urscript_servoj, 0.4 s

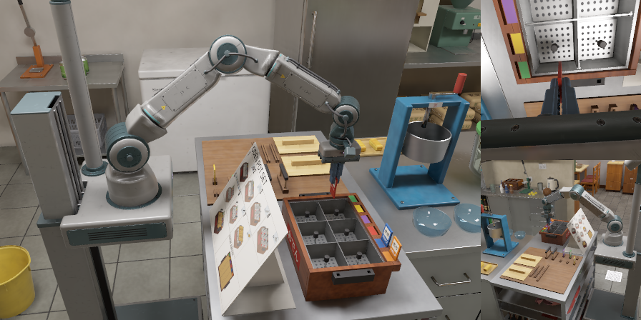R joints -11 46 -31 78 25 63 68, 662 -72 191, 0 1 -100, -100 2 0, 3. Torso joints 604. Base. Camera 228 -1004 859, 13 84 -52, 99 -15 1
servoj([-0.1966, 0.8050, -0.5350, 1.3566, 0.4316, 1.0967, 1.1909])
rq_move(248)
set_torso([0.604])
set_base([0.000, 0.000, 0.0000])

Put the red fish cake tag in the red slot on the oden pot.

servoj([0.0180, 0.9843, -0.5108, 0.9897, 0.4466, 1.2612, 1.1291])
rq_move(255)
set_base([0.000, 0.000, -0.0002])
